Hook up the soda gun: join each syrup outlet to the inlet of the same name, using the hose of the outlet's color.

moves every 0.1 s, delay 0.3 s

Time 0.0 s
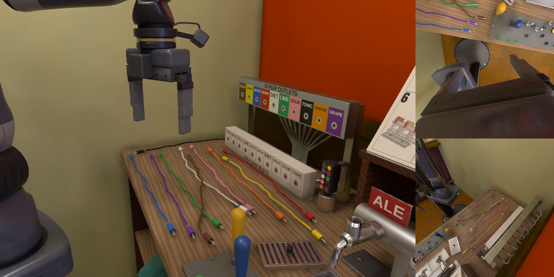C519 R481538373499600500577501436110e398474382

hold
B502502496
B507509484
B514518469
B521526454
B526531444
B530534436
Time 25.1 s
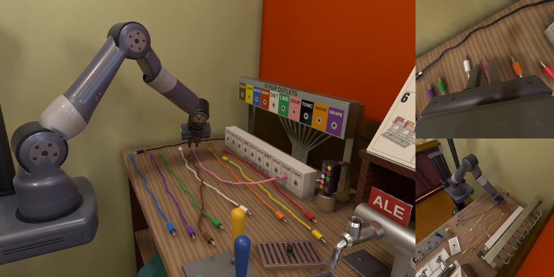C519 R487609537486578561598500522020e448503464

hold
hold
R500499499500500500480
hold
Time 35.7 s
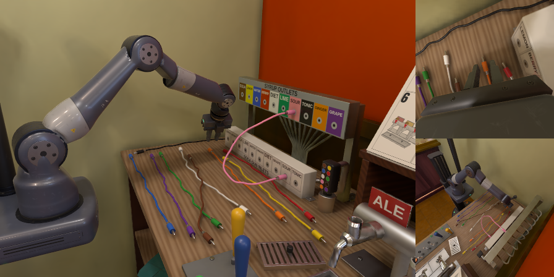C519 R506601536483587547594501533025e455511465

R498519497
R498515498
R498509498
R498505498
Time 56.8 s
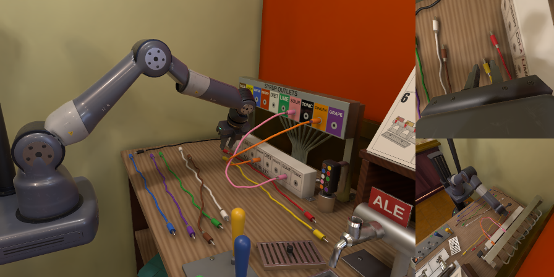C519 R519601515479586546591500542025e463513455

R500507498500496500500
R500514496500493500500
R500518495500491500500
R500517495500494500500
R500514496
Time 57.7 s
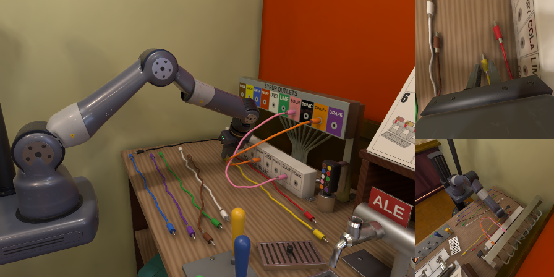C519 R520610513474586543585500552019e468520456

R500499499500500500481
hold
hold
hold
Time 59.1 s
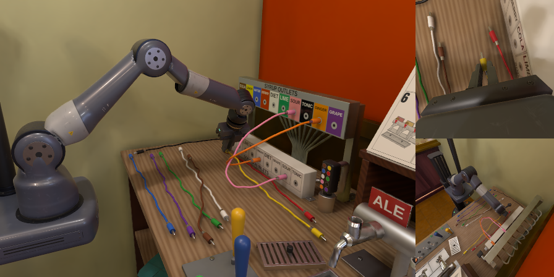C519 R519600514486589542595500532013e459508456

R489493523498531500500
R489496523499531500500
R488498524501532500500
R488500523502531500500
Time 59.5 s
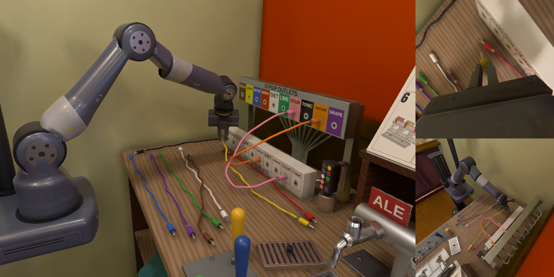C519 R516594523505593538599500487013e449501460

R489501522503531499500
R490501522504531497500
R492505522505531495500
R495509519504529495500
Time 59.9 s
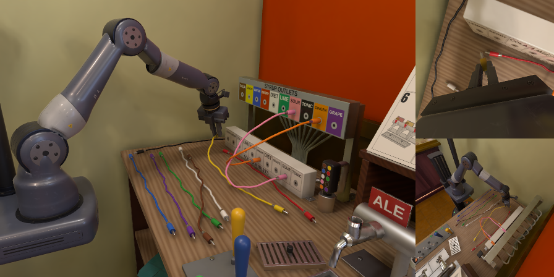C519 R511594534522592532583500444013e442499466

R503516515503523496500
R511520510503517497500
R514516506502509498500
R512508504
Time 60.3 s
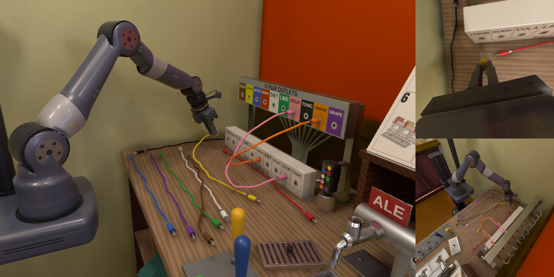C519 R508597543541588523551499414013e438504475

R507502501
hold
hold
hold
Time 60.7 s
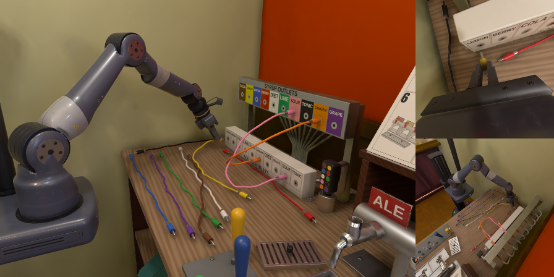C519 R514604547546587520541499409013e441509479

hold
hold
hold
R500499498
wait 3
R502498500
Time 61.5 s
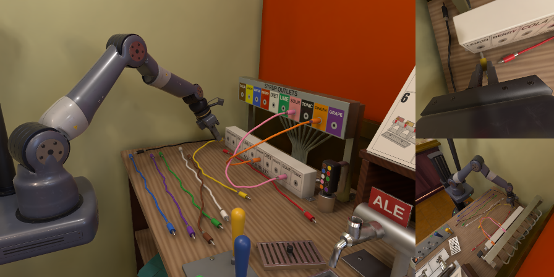C519 R514604546546587520541499409013e441509478

R505498501
R505498501
R505498501
R506498502
R508499502
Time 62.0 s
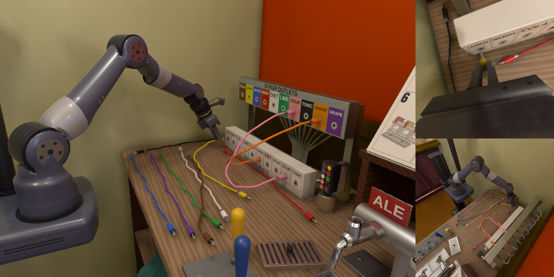C519 R516604547546587520541499409013e442510479

R509498504501500499500
R510498505
R512498506
R513498506502499498500
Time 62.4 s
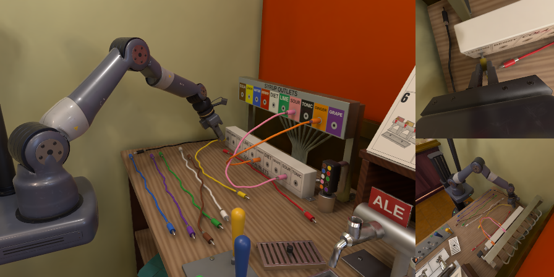C519 R518604548545587519540499408013e444513480

R514498507
R514498507
hold
R512498506
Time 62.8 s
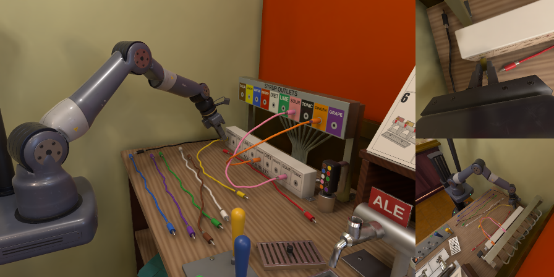C519 R520604549544588518540499408013e445515481

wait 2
R504498502
R497498500
R496498499502500498500
hold
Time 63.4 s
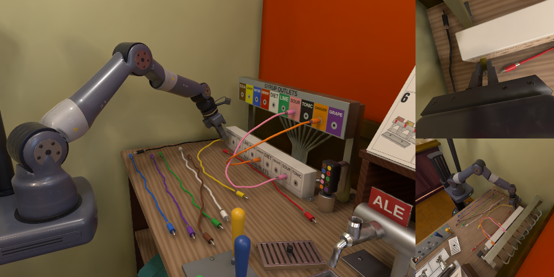C519 R520604549544588518540499408013e445515480

hold
R498498499500500500513
R499498499
hold
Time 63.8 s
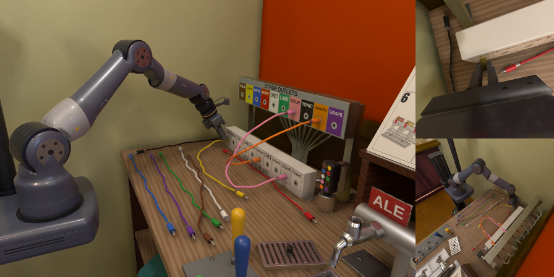C519 R520604549546586520540499408013e444513480

R500498499
hold
hold
hold
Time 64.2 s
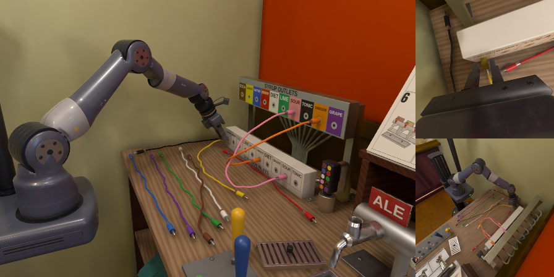C519 R520603549546586520540499408026e444513480

hold
R495491496
R492483494500498500500
R493481491498490501500
R496486489496481502500
R499491489495474503500
R501495491494471503500
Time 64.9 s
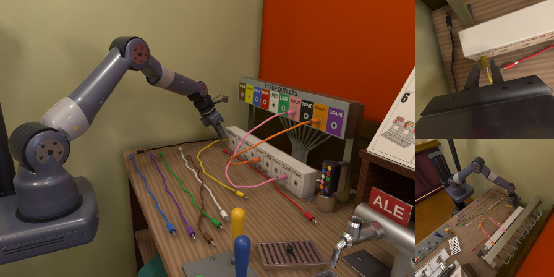C519 R518599548545587521543499410026e442509477

R502499491493470502500
R501500491493470500500
R501501491493470499500
R501501491493470499500
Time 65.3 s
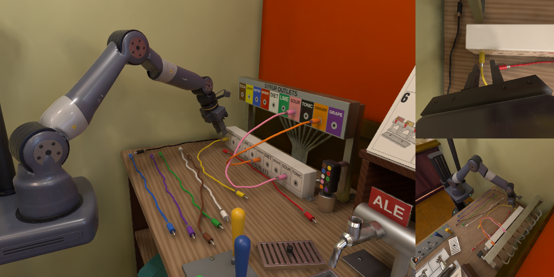C519 R518596544534590528570496429026e445507473

R501502491493470498500
R502502490493469497500
R502503490493470497500
R502503490494470496500
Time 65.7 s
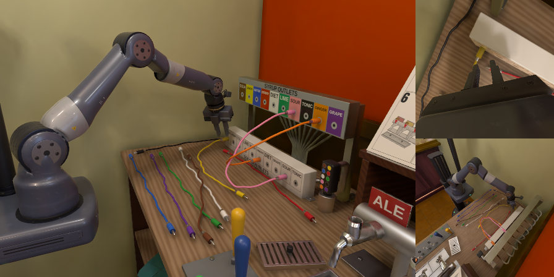C519 R518597540519593531596489474026e450509470

R502503491495470495500
R501503491495471495500
R501503491496475495500
R502502491497479495500
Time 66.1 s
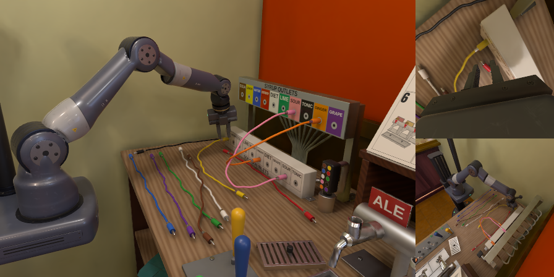C519 R520598536510595528597484520026e453512470

R503502492498486497500
R503502493499493499500
R502501495500497499500
hold
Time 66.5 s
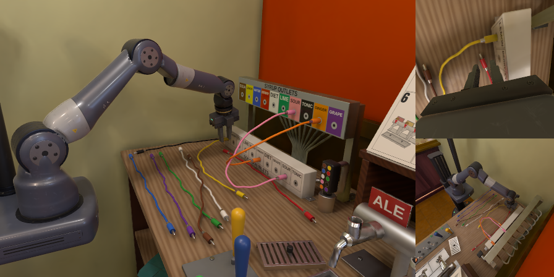C519 R520600533507596526582480553026e455513469

hold
R499499499
R499500499500500500494
R499504499
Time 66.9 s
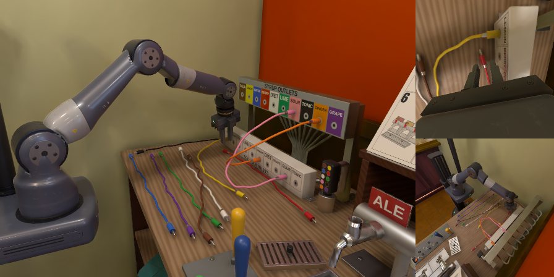C519 R521601532507596526580479556026e455513468

R498510500
R498518500
R498523500
R499520499501501500500
R499511499501501501500
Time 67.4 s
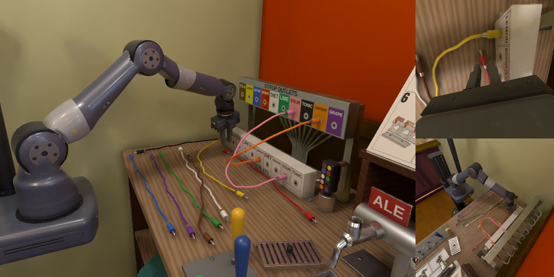C519 R521604532507596526580479556020e456514469

R495505496498500503500
R491501493497500504500
R488502491496500505500
R487504490495500507500
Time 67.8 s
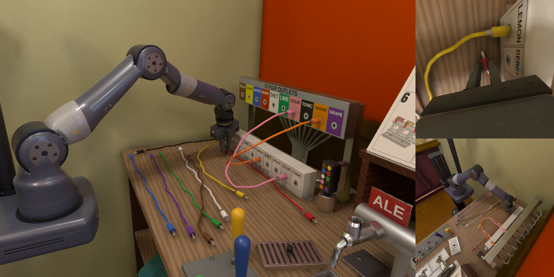C519 R521611532506596526581480556020e457517470

R490506493495500507500
R493507495496500506480
R495507496497500505500
hold
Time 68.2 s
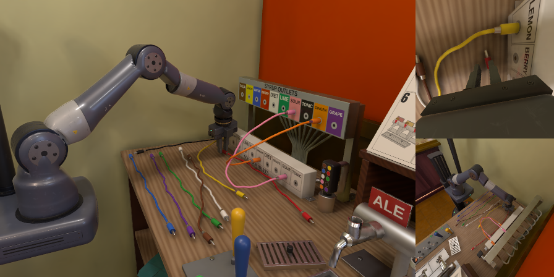C519 R516611529499598521582489556020e457517470

hold
hold
R499508498499500501500
hold
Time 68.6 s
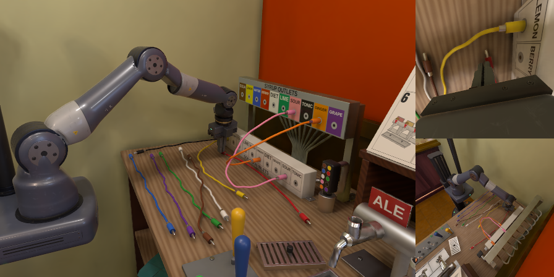C519 R515610529495598518582494557000e458518471

hold
R499501499
R500494499500500501510
R503488502501500499508
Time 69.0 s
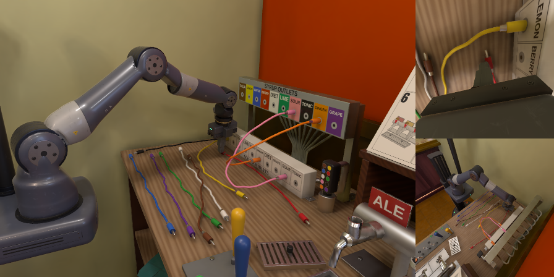C519 R515610528495598518582494557000e458518471

R506483503502500496526
R507486504503500495500
R506490504504500495500
R504495502
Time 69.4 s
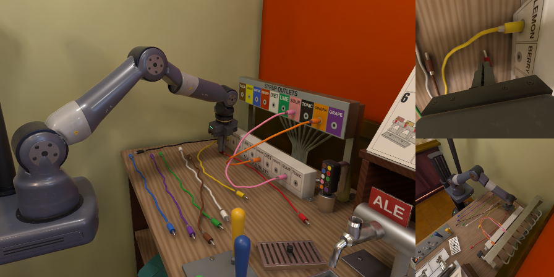C519 R516608529496598519582493557006e457517470

hold
hold
hold
hold
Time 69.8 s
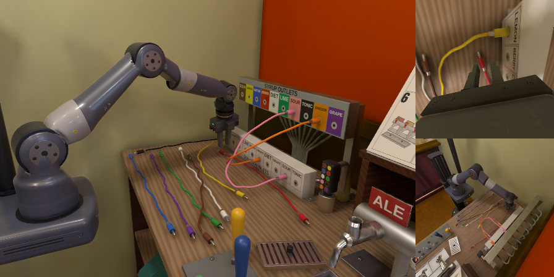C519 R519604531501597522581486556026e456515470

hold
R497504498500499500495
R496509497500497500500
R496514497500496500500
R497516497500497500500
R498514498
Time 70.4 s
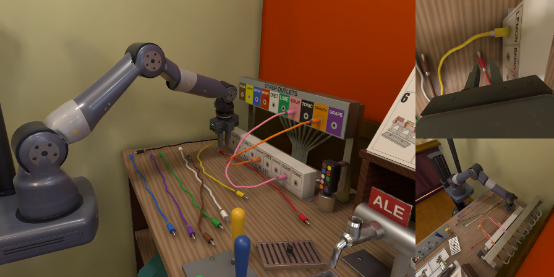C519 R518606530500598522580486558021e456515470

R499509499
R499503499
hold
hold
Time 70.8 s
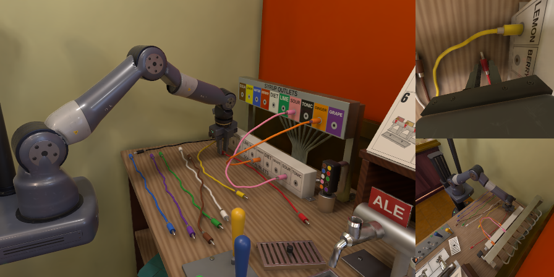C519 R517612530500598522579487560021e457517470

R500499499500500500479
hold
hold
hold
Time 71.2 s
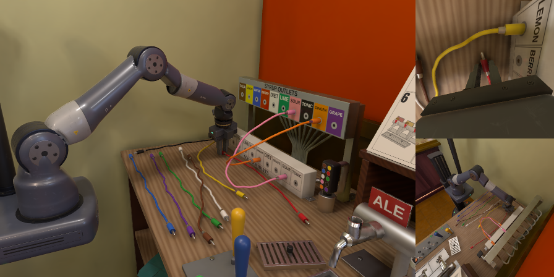C519 R517612530500598522579487560019e457517470

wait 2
R499490499500501499500
R499482499500504500500
R500481500500513501500
R501485500499524502500
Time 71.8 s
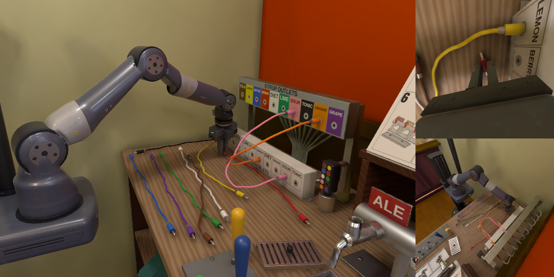C519 R517612530500598522579487560013e457517470

R500486501499529502500
R500486500499531502500
R500488500500532503500
R499488500500532503500
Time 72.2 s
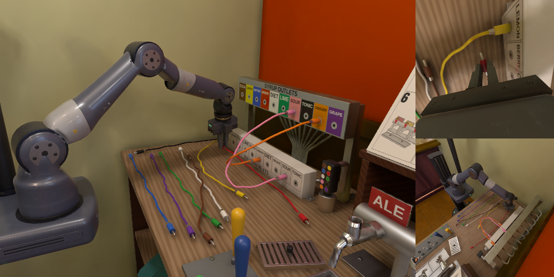C519 R517605530504598520591488539013e454513470

R497489500500531503500
R495490501500531502500
R493494501501532502500
R491496501501532503500
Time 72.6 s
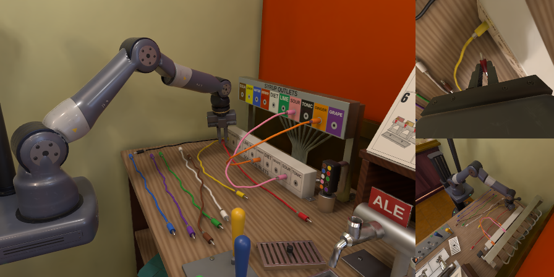C519 R517600531509598516599492492013e452511470

R491499501501531503500
R492502501501531502500
R496505501502531502500
R501507502502530502500
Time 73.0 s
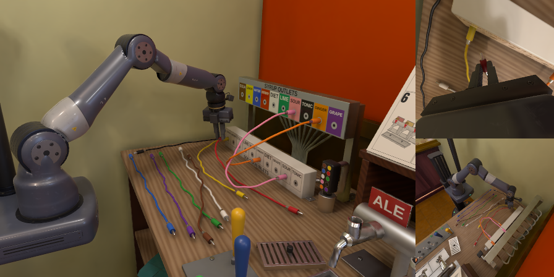C519 R514598532512599512584496447013e449509472

R506510503502525501500
R510511503502519500500
R513508503501511500500
R513504504
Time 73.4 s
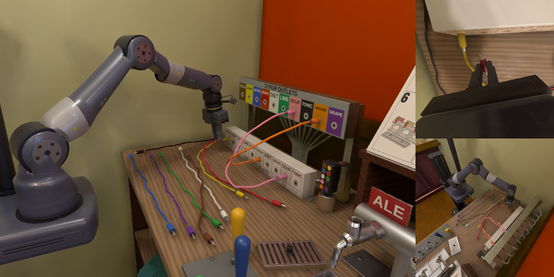C519 R514601533514599508553499415013e449512474

R507501502
hold
hold
hold
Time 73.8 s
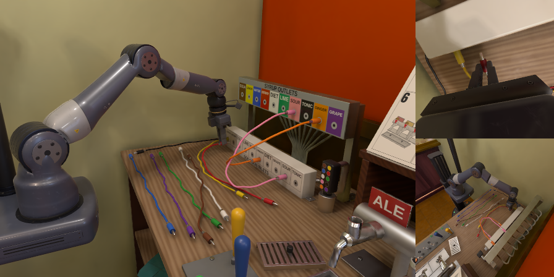C519 R519604535515599507541500409013e452518476

R503498501
R506497502
R506498502
R505499501
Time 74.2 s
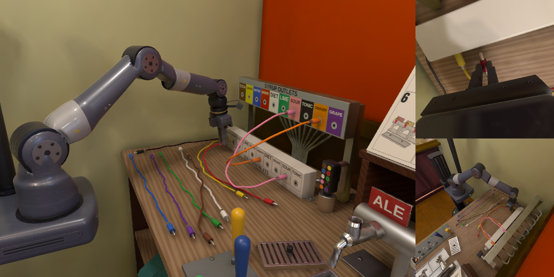C519 R519604535515599507541500409013e452517476

R506499501
R507499502
R510498504
R512497506502500498500
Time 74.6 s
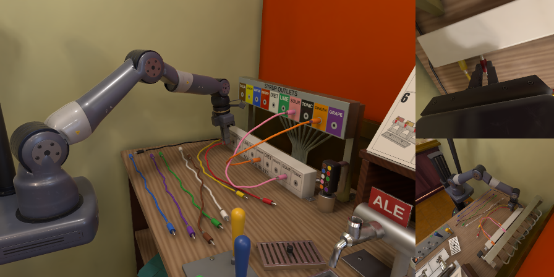C519 R522604536515599506541500409013e454521477

R513497506
R513497506
R515497507503499496500
R515497507
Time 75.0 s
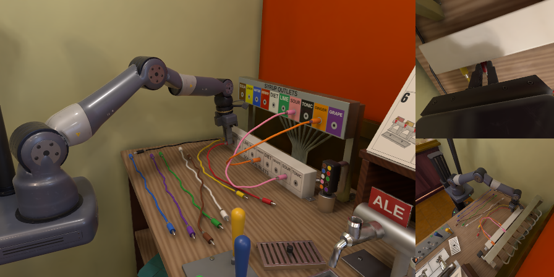C519 R524604537513599505540500408013e457526479

R515497507
hold
R514497507
hold
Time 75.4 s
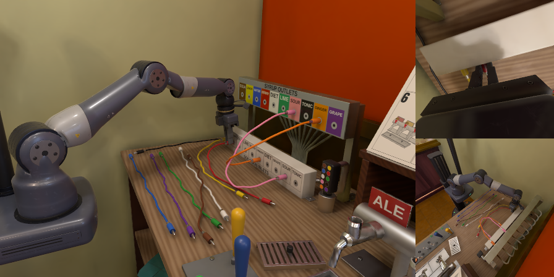C519 R525604537512599505541499409013e457529479

hold
R513497507503500495500
hold
hold
hold
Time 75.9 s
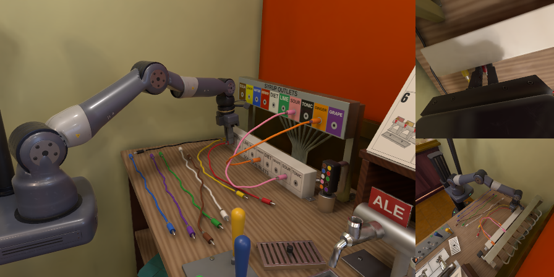C519 R525604538512599505541499409013e458529479

R504497502
R498497500503499496500
R496496499
hold
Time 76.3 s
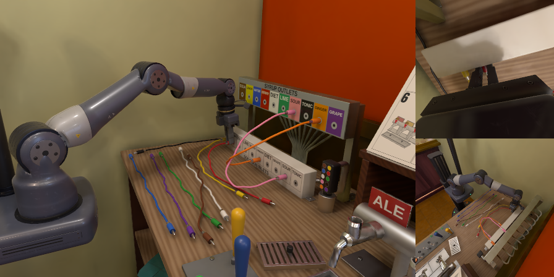C519 R526604538513599505540499408013e457528479

R497496499
hold
R497496499501500500513
R498496499
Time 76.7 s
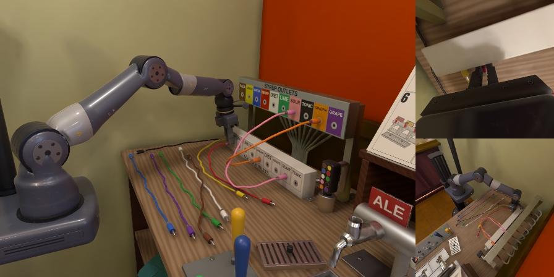C519 R526604538516599507541500409013e456524478

R500497500
hold
hold
hold
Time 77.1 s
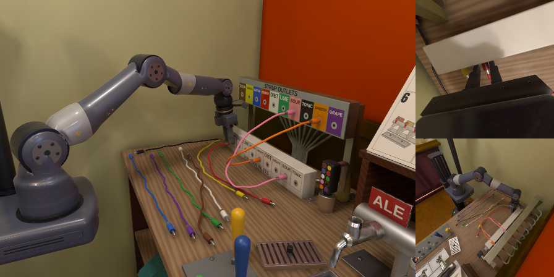C519 R525603538516598507541500409026e456524478

R495490496
R489482494500498500500
R482478490501491498500
R476480487502482496500
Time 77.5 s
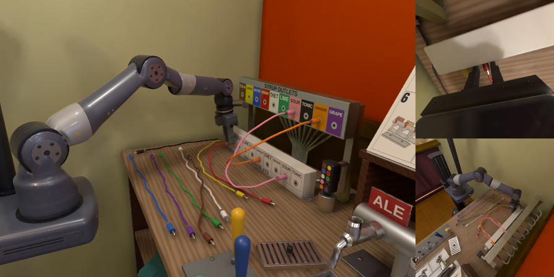C519 R525604538516598507541500409026e456524478

R473483485503475495500
R475490486504472495500
R476494486505471495500
R475496485505471496500
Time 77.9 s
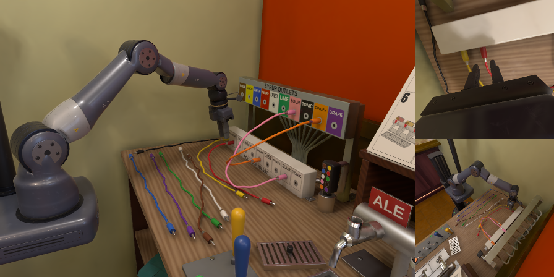C519 R516595534518598513557500418026e447506470

R475498484506471496500
R475499484507470497500
R474500484506470498500
R474502484506470498500
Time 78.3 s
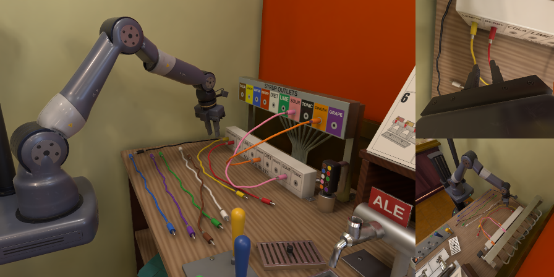C519 R506593528516595528587500450026e440495461

R475504486507470499500
R476505487507471500500
R479508489506475500500
R483510493505479500500
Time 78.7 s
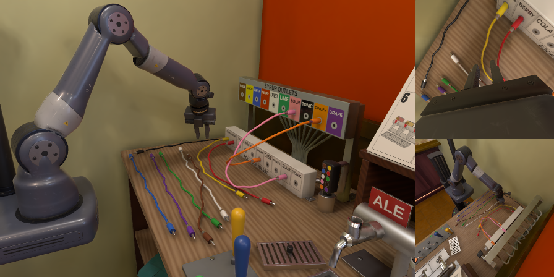C519 R494594521503591542600500493026e438491454

R489512497503486501500
R494512501501493501500
R498507501
R499502500
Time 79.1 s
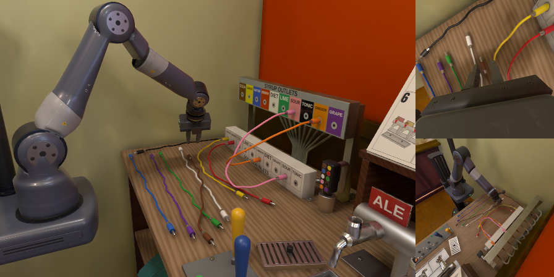C519 R486598517487587548596500527026e441492453

hold
hold
R499503498500500500494
R498508498
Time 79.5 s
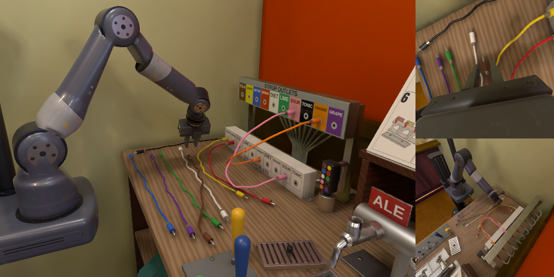C519 R485600518484587548595500531026e442493454

R497515498500499499500
R497519498500498499500
R498519498
R499515498
R499510498
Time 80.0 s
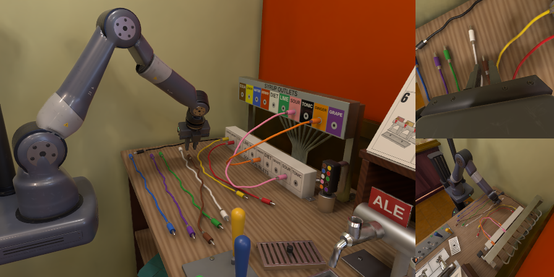C519 R484605518484587547595499532020e444496456

R499506499
hold
hold
R499501500500500500480
